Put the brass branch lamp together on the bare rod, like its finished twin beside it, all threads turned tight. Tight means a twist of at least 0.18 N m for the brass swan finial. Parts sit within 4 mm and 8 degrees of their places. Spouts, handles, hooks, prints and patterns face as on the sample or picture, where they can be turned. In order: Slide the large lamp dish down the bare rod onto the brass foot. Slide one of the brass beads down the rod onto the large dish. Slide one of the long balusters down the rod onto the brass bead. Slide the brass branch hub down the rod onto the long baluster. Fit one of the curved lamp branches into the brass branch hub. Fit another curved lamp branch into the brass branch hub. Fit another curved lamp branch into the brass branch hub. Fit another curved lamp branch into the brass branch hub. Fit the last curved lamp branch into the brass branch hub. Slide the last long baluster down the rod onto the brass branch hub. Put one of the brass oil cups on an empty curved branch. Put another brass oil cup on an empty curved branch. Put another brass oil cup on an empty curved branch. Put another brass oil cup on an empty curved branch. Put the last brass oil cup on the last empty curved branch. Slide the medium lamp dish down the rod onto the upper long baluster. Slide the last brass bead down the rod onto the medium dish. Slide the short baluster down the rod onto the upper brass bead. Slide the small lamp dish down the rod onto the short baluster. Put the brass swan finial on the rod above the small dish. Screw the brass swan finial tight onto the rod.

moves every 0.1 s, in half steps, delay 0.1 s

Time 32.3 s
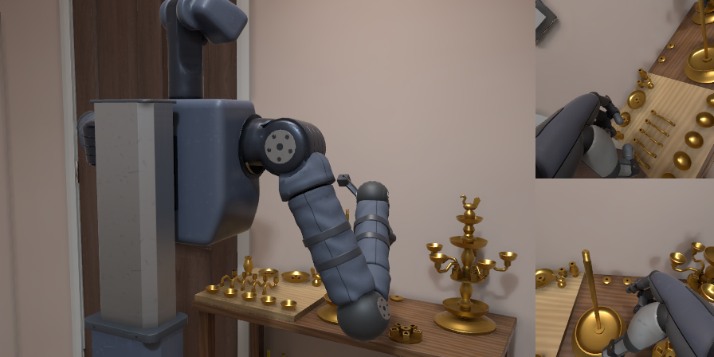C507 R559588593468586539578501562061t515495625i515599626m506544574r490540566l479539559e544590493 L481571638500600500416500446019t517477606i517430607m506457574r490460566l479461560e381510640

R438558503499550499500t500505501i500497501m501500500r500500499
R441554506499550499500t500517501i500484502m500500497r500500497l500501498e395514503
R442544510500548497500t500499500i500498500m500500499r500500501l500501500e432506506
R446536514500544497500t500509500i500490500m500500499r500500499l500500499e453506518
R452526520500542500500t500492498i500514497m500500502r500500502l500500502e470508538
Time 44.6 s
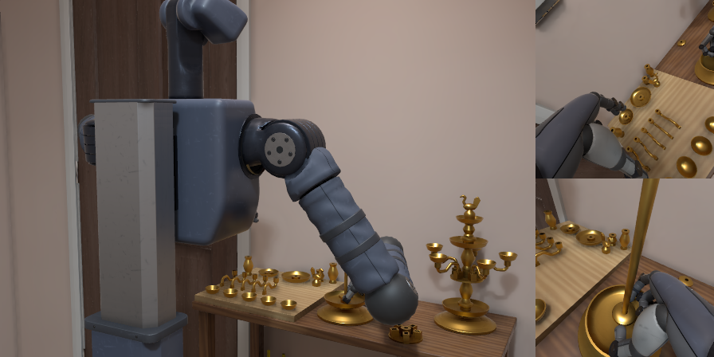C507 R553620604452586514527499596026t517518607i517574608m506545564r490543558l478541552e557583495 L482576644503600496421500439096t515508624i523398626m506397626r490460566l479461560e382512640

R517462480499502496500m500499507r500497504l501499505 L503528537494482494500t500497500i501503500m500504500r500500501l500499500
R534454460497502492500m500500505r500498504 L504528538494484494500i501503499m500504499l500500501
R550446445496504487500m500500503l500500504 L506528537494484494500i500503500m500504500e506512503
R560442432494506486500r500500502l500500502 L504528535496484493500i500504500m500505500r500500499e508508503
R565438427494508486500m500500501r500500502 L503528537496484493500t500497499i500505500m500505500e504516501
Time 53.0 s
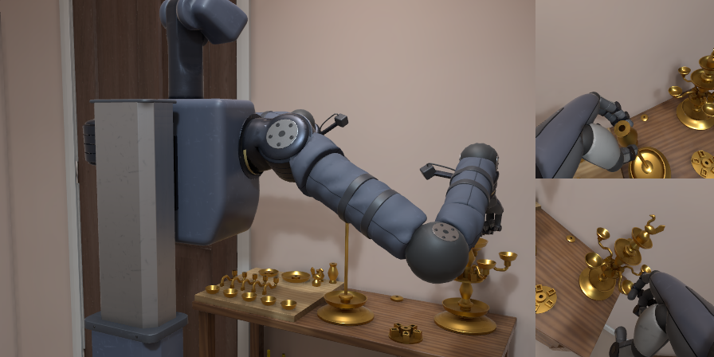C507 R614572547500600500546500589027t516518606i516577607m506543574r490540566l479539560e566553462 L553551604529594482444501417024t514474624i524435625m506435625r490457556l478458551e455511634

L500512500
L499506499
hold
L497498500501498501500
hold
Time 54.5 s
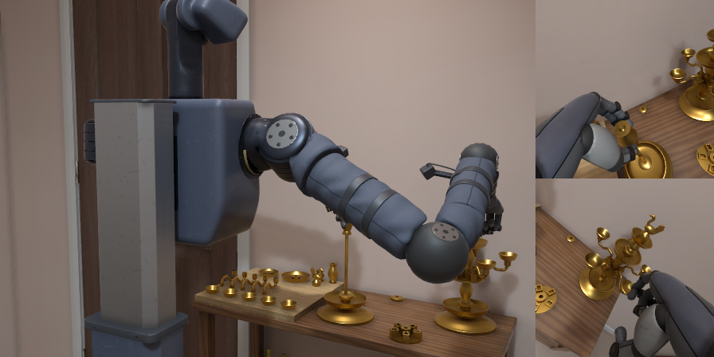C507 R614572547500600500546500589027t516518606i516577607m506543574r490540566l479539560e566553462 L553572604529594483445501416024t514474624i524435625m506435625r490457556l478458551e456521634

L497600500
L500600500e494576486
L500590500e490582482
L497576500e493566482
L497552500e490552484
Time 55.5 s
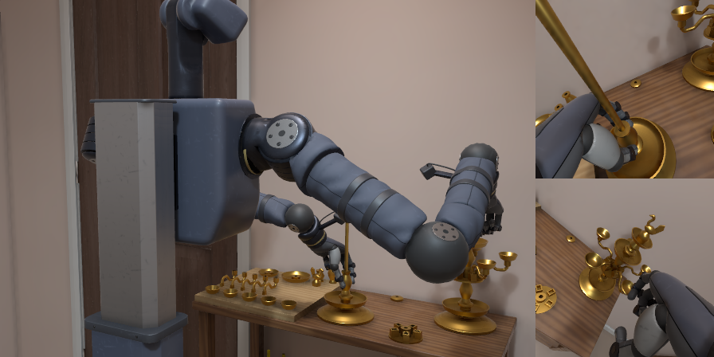C507 R614572547500600500546500589027t516518606i516577607m506543574r490540566l479539560e566553462 L553609604529594483445501416024t515474624i524435625m506435625r490457556l478458551e454550627

hold
Rt501499501i500501502m500500501
Rt502495508i500507510m499501512
Rt503487515i502518516m498515535
Rt499477515i505524513m499537546
Rt498478508i507518505m501557535
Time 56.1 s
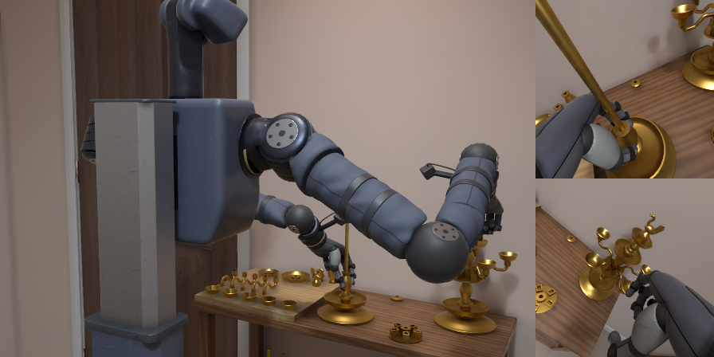C507 R614572547500600500546500589048t518508619i517592622m505550601r490540566l479539560e566553462 L554610604529594483445501416023t515474624i524435625m506435625r490457556l478458551e454550627

Rm502546515
Rt499494499i503503499m501527501
Rt499497499
Ri501501500m500503499
R499502501i500500501 Lt501491498i499505499m501503499
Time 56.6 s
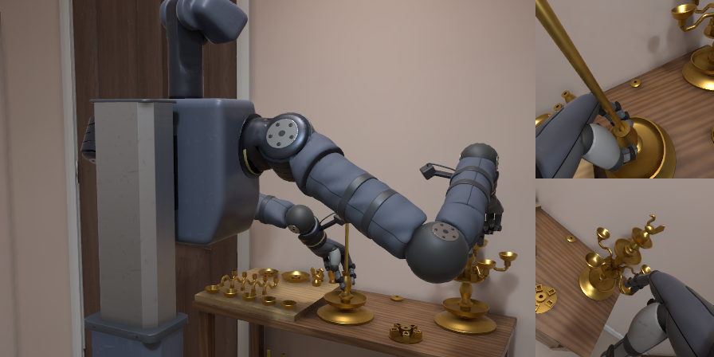C507 R614572547500600500546500589096t515489623i524606624m506606625r490540566l479539560e566553462 L554610604529594483445501416023t515474624i524435625m506435625r490457556l478458551e454550627

R493512504500498503500 Lt500499500i500501500m500501500
R483526508503496506500t500501501i500497501m500498500 Lt500501500i500499500m500499500
R472544514506494508500 Lt500502500i500498500m499498500
R462560521506490511500t500503501i500499500m500497500 L496498501t500503500i500496500m500496500
R453576527507488516500t500503501 L489490506t500506500i500492500m500493500r500501501l500501501
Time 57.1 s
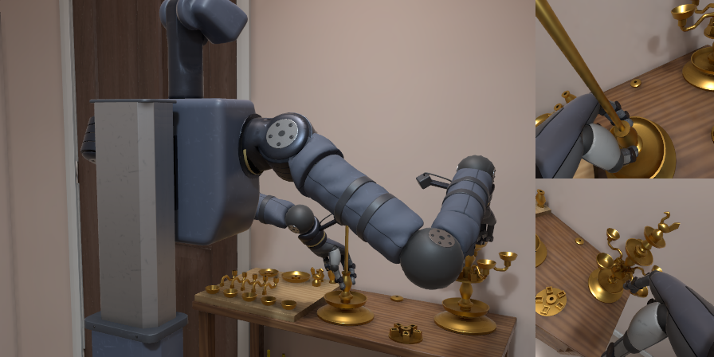C507 R609579549495600503542500591096t515489623i523602626m506605625r490540566l479539560e564555461 L553609604529594483445501416028t515476624i524433626m505433625r490457556l478458551e454550627

R449586531507488518500 L477478514500502500500t500508500i500490500m500490500r500501502l500500503
R448588535507488518500t500506502i500501500m500497501r500500499l500500499e486524506 L459466524503506503500m500493500r500502506l500501503
R449588537507486518500t500504500i501501499m500496500r500500501l500499500 L439458532504510507500r500501504l501502506
R449588540507486518500r500500501 L421452539507514510500m501499500r500503504
R452582540506488517500t500501500i500499499m500497500 L409450542508516511500r500502504l500500503
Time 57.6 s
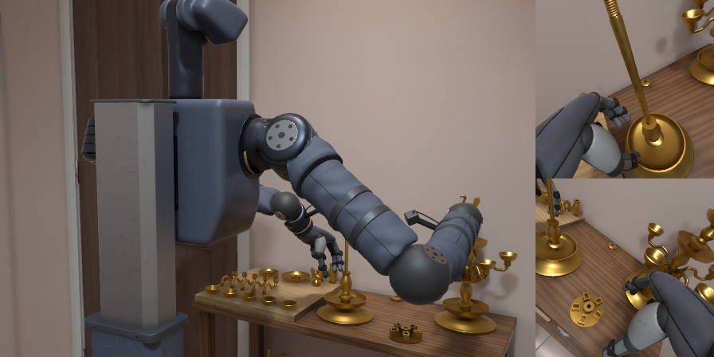C507 R593605560475597507529501596088t515496625i524599626m506599625r490540566l479539560e560564465 L540600612524596484439502420047t514484624i524422626m506423625r490459561l479461557e442541637

R459572535506490514500t500502500i499500500r500500499 L405452544507518513500l500500502
R466556528506492511500t500501500i500499500l500501500 L404452545507518513500
R477538520503494508500t500503500m500499500 L404452545508518511500r500499501
R487520510t500508501i500496500m500496500r500500498l500501498 L404452542508518511500r500499501
R496508504t500499500i500499500m500499500r500500501l501500500 L402452544508516511500r500499501
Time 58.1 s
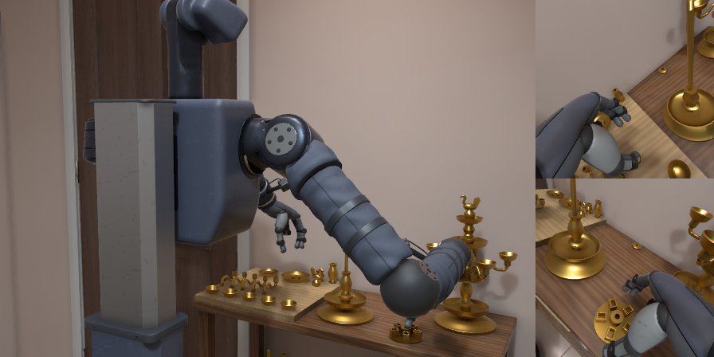C507 R585619567465593508523500597084t515498625i524597626m506597625r490540566l478539560e559570470 L516588623513599489428501430047t515484624i524422626m507423625r490460565l478461559e422529645

R499502501500500500500r500500501 L402452544510516510500
L402454541510516510500
L408456538510516510500
L419462535508514509500
L436470527507510507500
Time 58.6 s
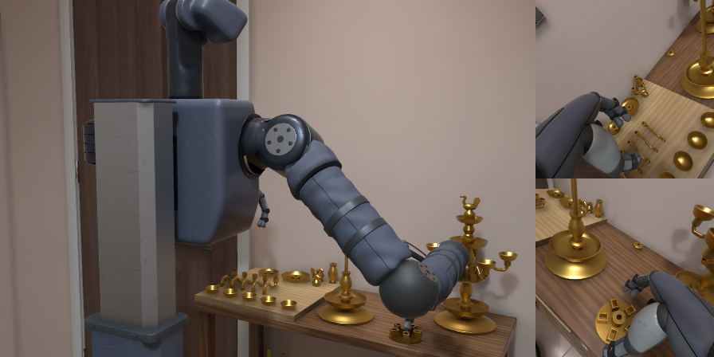C507 R584619567465593508523500597085t515497625i524596626m506596625r490540566l479539560e559571471 L489575635503600497419501442047t515484624i524422626m507423625r490460566l478461559e393515644

L458480517504508504500
L477490508
L492496506500502503500
hold
hold
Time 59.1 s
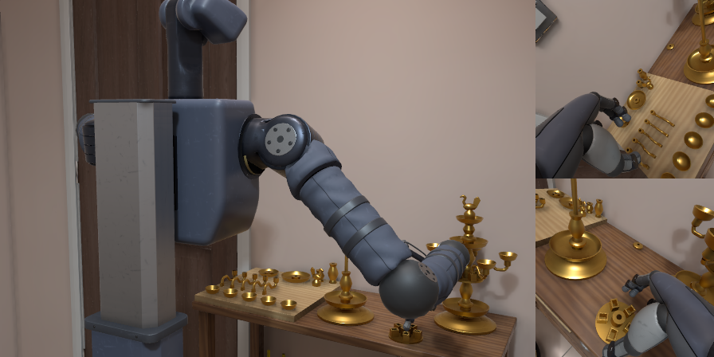C507 R584619567465593508523500597085t515497625i524596626m506596625r490540566l479539560e559571471 L481571638500600500416500447047t515484624i524422626m507423625r490460566l478461559e381511640

hold
R499506499
R499516496
R500526497
R500530500
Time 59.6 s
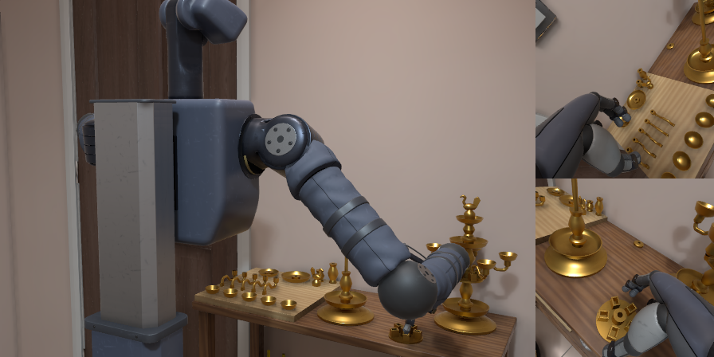C507 R584622567465593508523500597085t515497625i524596626m506596625r490540566l479539560e558571471 L481571638500600500416500446047t515484624i524422626m507423625r490460566l478461559e381511640

R500526500
R500518500
R500508500
hold
hold
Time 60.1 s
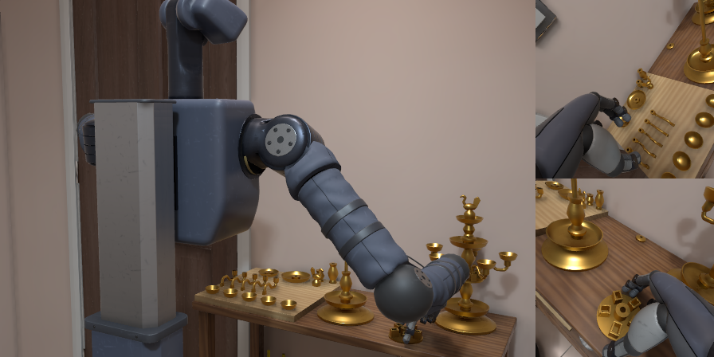C507 R584627567465593508523500597085t515497625i524596626m506596625r490540566l479539560e557573472 L481571638500600500416500446047t515484624i524422626m507423625r490460566l478461559e381511640

Rt500504500i500497500m500495500
hold
Ri500497500m500495500
Rt500503500i500497500m500495500
Rt500503500i500497500m500495500
Rt500503500i500497500m500495500
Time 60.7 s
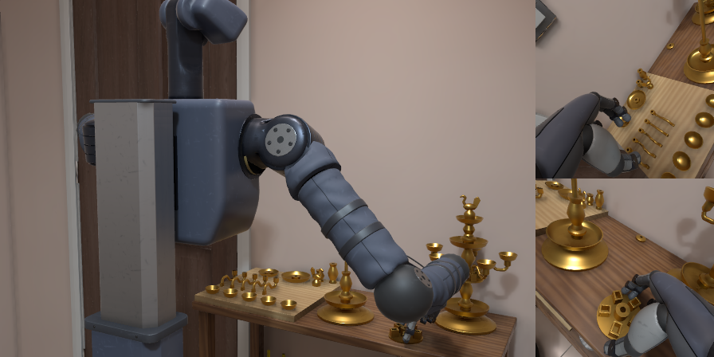C507 R584627567465593508523500597073t515502625i523592626m506589626r490540566l479539560e557573472 L481571638500600500416500446047t515484624i524422626m507423625r490460566l478461559e381511640

Rt500503500i500497500m501500500
Rt500503500i500497500m500501500
Rt500503500i500497500
Rt500503500i500497500m500501500
Rt500503500i500497500
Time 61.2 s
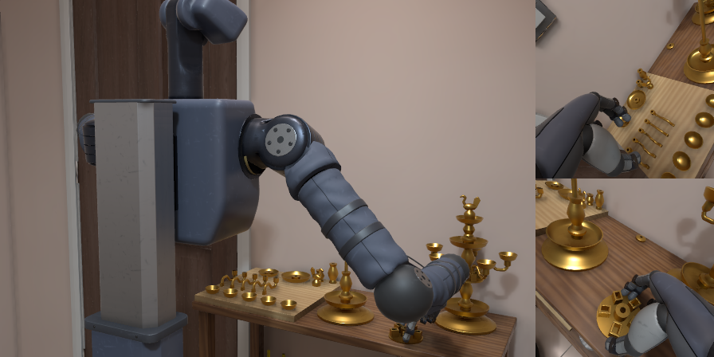C507 R584627567465593508523500597067t515506625i523587626m506588626r490540566l479539560e557573472 L481571638500600500416500446047t515484624i524422626m507423625r490460566l478461559e381511640

Rt500503500i500497500
Rt500503500i500496500
Rt500499500i500501500
Rt500507500i500498500m500496500r500500499l500500499
Rt501515499i500494500m500492499r500500497l500500497
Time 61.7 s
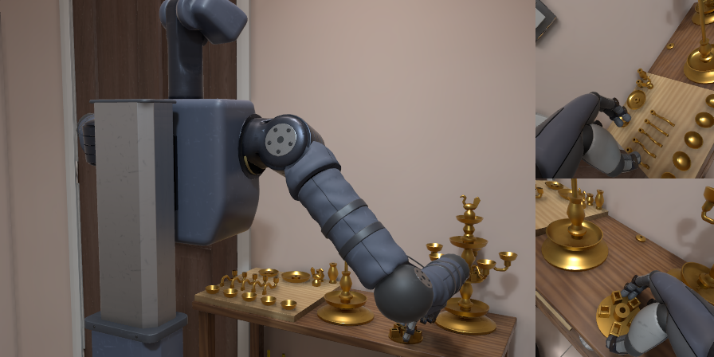C507 R584627567465593508523500597064t515508625i523585626m506589626r490540566l479539560e557573472 L481571638500600500416500446047t515484624i524422626m507423625r490460566l478461559e381511640

Rt501520498i500491500m500490499
R500500500r500500497l501500497
Rt501520497i500488499m499489498r500500497
Rr500500497l501501498
Rr500500497l500500498
Rt501520497l500500498
Rr500501497l500500498
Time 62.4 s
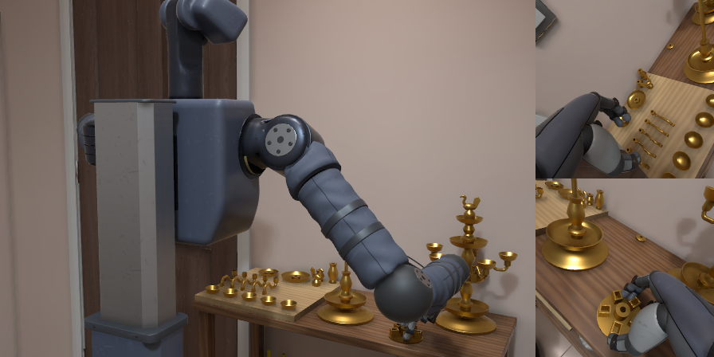C507 R584627567465593508523500597058t515511624i523583626m507585625r490540560l479540554e557573472 L481571638500600500416500446047t515484624i524422626m507423625r490460566l478461559e381511640

R500492500
R500480500
R493458501t502520497r499501499l500501499
R483432506
R472406511
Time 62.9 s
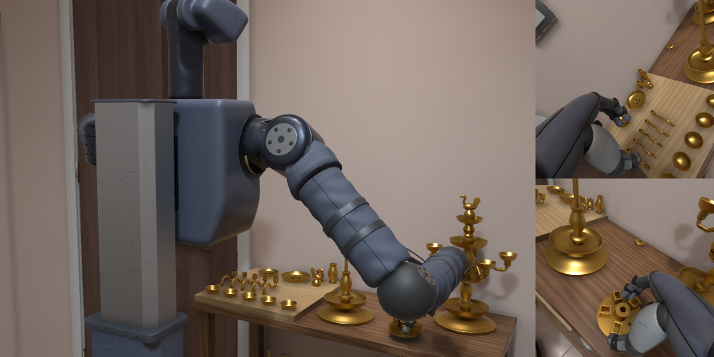C507 R583621567465593508523500597058t515512624i523583626m507585625r490541557l479540552e557572471 L481572638500600500416500446047t515484624i524422626m507423625r490460566l478461559e381511640

R463390517r500501499l500501499
R460382525
R460380531
R462380535
R463382537
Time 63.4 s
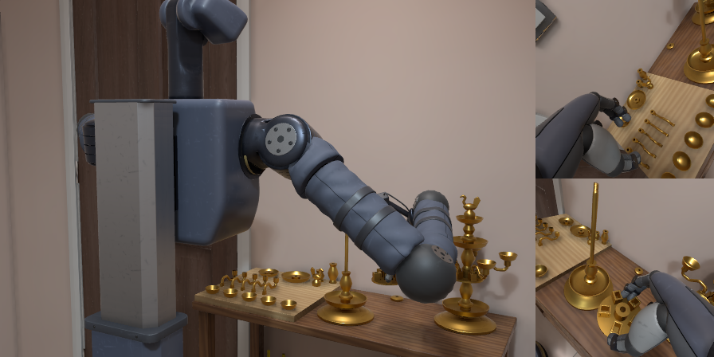C507 R573590573466594508523500597058t515512624i523583626m507585625r490542556l478542551e565564470 L481571638500600500416500446047t515484624i524422626m507423625r490460566l478461559e381511640

R463384540
R463384542e565450557
R463396545e565432557
R466416545e555432555
R470428544e538464567
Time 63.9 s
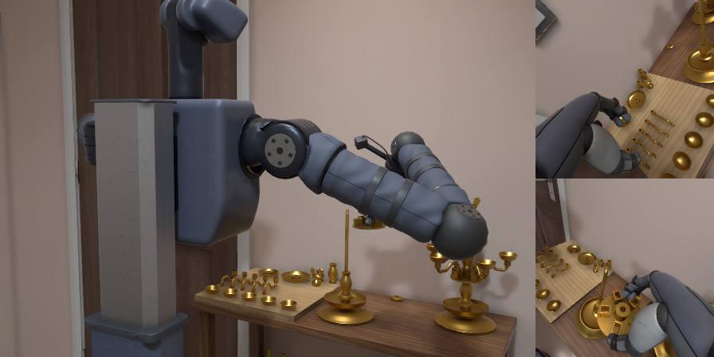C507 R563561585466594507523501597058t515512624i523583626m507585625r490542556l478542551e582550483 L481571638500600500416500446047t515484624i524422626m507423625r490460566l478461559e381511640

R469442554e521510595
R466458571501500501500e513528615
R467476569
R476488549
R487494524
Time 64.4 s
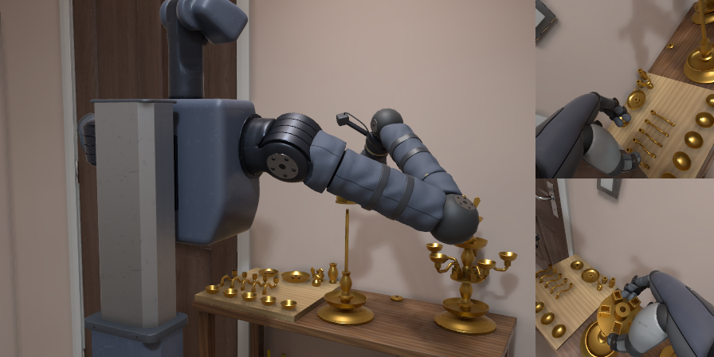C507 R555550601465593507522501597057t515512624i523583626m507585625r490542556l478542551e588549508 L481572638500600500416499446047t515484624i524422626m507423625r490460566l478461559e381511640

hold
hold
hold
R500500500501500501500
R500508500501498504500
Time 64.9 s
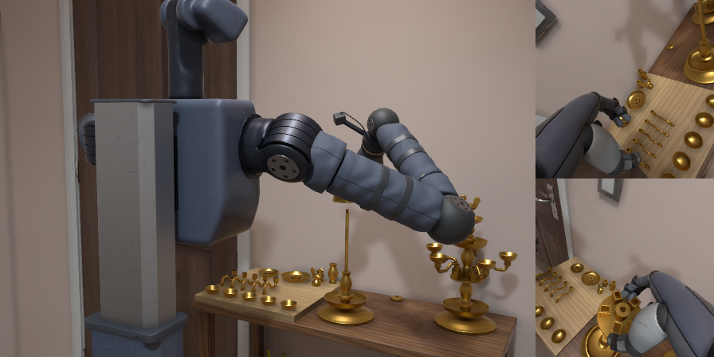C507 R554550603465593508523501597057t515512624i523583626m507585625r490542556l478542551e588550512 L481571638500600500416500446047t515484624i524422626m507423625r490460566l478461559e381511640

R500516497504498507500
R500520497503500506500
R500520497t503520497m498490498r500501500
R500516500
R500512500
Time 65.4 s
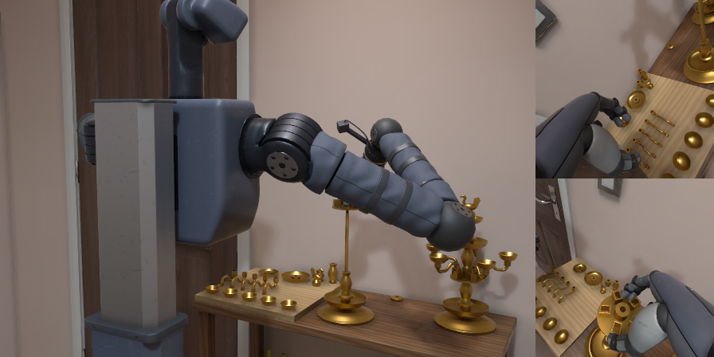C507 R554555602461592509522500598058t516512624i523583626m507585625r490543556l478542551e587552508 L481571638500600500416500446047t515484624i524422626m507423625r490460566l478461559e381511640

hold
hold
R499498499
hold
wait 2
R500508500t500520497i501490499
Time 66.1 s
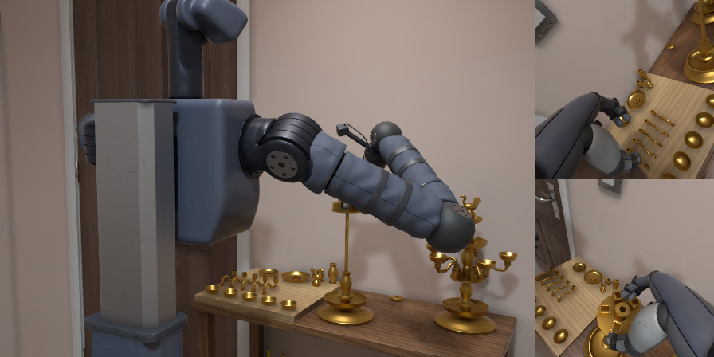C507 R554556602461592509522500598058t516512624i523583626m507585625r490543556l478542551e586553507 L481572638500600500416500446047t515484624i524422626m507423625r490460566l478461559e381511640

R500524500
R500546500
R500564500
R500586500
R500600500
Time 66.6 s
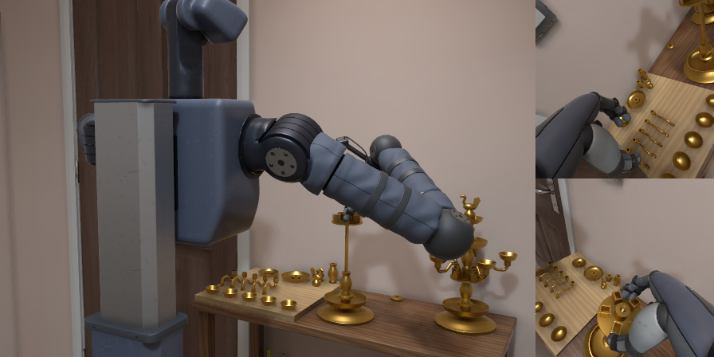C507 R554566603461592508522500598058t515511624i523583625m507585625r490543556l478542551e584556503 L481571638500600500416500446047t515484624i524422626m507423625r490460566l478461559e381511640

R499604499
R499594499
R501570499
R500546500
R500528500
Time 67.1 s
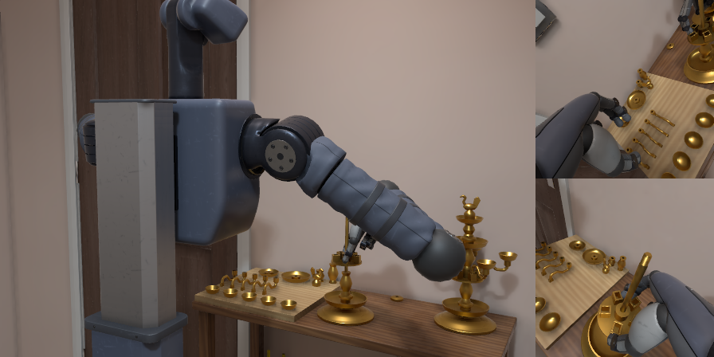C507 R554592602461592508522500598057t515511624i523583625m507585625r490543556l478542551e578564496 L481572638500600500416500446047t515484624i524422626m507423625r490460566l478461559e381511640

R500518500
R501508499
hold
hold
hold
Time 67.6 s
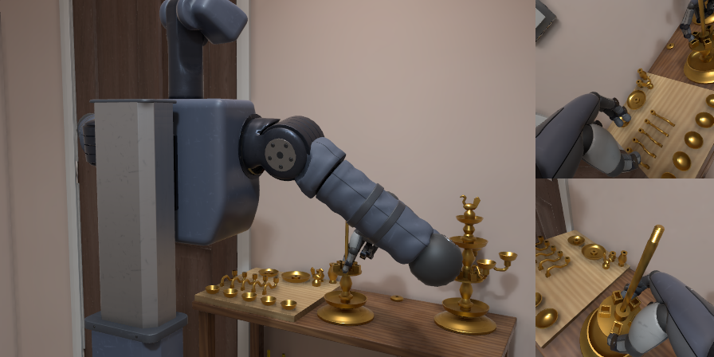C507 R554597602461592509522500598057t515511624i523583625m507585625r490543556l478542551e577565495 L481571638500600500416500446047t515484624i524422626m507423625r490460566l478461559e381511640

R500500500t501510500i501495500m499495500
Rt500501500i500500501m500499500
Rt500499500i500502500m500501500
Rt500498500i500503500m500503500
Rt500497500i500504500m500504500
Rt500491500i501508500m499508500r500499502l500499501
Rt500488500i501511500m499512500r500498504l501497503
Rm499506500r500499503l501498505
